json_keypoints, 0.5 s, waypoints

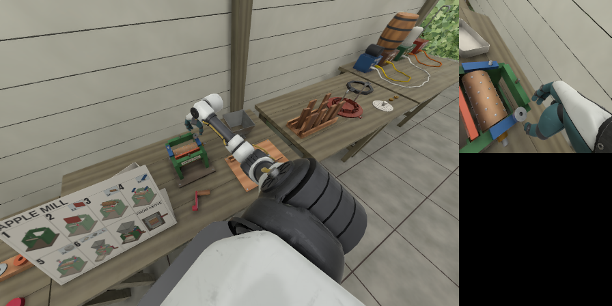R 558 -412 925, 5 1 -100, 99 16 5, 49, tips 15 15 125, 24 79 125, 6 78 126, -10 40 66, -22 39 60. Base. Head -50 51. Camera 45 -63 1495, 39 -48 -79, -77 -64 1
{"arm": {"points": [552.1, -412.6, 1045.0, 523.8, -417.1, 923.5, 591.5, -406.2, 926.7], "thumb": [15.0, 14.8, 124.6], "index": [23.5, 78.7, 125.5], "middle": [6.2, 78.1, 125.7], "ring": [-9.9, 39.9, 66.2], "little": [-21.6, 38.7, 60.0]}, "base": [0.0, 0.0, 0.000], "head": [-0.880, 0.895]}

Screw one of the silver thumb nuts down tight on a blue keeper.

{"arm": {"points": [555.9, -358.8, 1046.1, 527.7, -363.1, 924.6, 595.3, -352.3, 927.8], "thumb": [14.6, 14.5, 124.7], "index": [24.2, 78.6, 125.3], "middle": [6.2, 78.0, 125.7], "ring": [-10.0, 39.7, 65.6], "little": [-21.4, 38.7, 60.0]}, "base": [0.0, -0.2, 0.000], "head": [-0.878, 0.894]}
